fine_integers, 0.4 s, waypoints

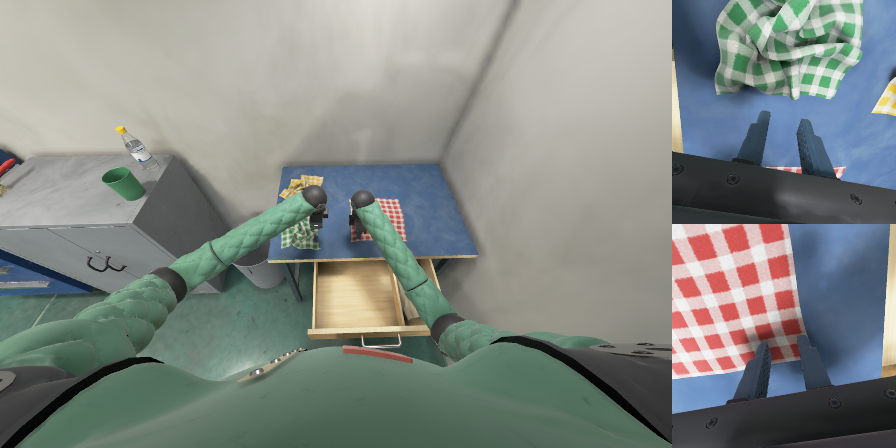R 676 -128 826, 0 0 -100, -100 3 0, 30. L 693 45 892, 22 0 -98, 97 -4 22, 31. Base. Camera 136 -3 1655, 58 -3 -81, -5 -100 0
67599,-12798,82572,-21916,22479,41,2986,69273,4456,89189,21485,20639,2414,3085,0,0,0

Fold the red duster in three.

67081,-17648,83449,-21919,22484,47,2986,68342,-100,87319,21943,21084,1491,3085,0,1,-2
